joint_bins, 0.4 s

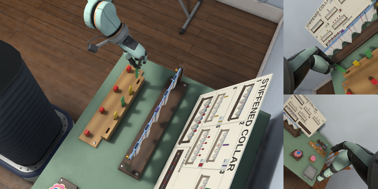R joints 156 93 -115 111 -105 89 -161, 468 -286 383, 0 0 -100, 100 0 0, 81, tips 13 -10 103, 18 89 104, 3 90 105. L joints 71 73 -58 114 75 -85 94, 567 251 127, 9 0 -100, -99 -11 -9, 0, tips 13 -32 104, 14 -43 105, 5 -37 55. Torso joints 204. Camera 819 -183 904, -22 40 -89, 88 48 0

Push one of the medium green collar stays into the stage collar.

128 128 128 128 128 128 128 255 128 128 128 128 128 128 128 128 128 145 113 129 103 140 118 121 0 128 128 128 128 128 128 128 127 127 128
